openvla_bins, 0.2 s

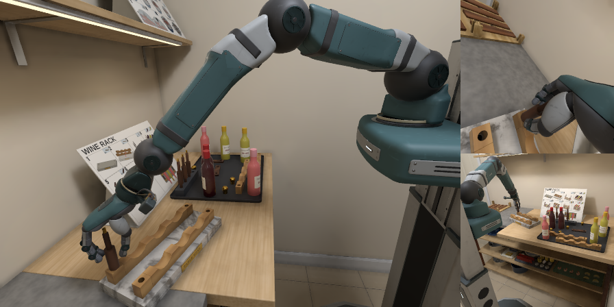R -259 216 497, 2 95 32, -98 8 -17, 32, tips 15 24 124, 21 71 125, 4 70 125. Base. Camera 462, -4 -94 -34

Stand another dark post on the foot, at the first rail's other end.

127 105 120 128 128 128 93 128 126 128 128 128 128 129 129 128 128 128 128
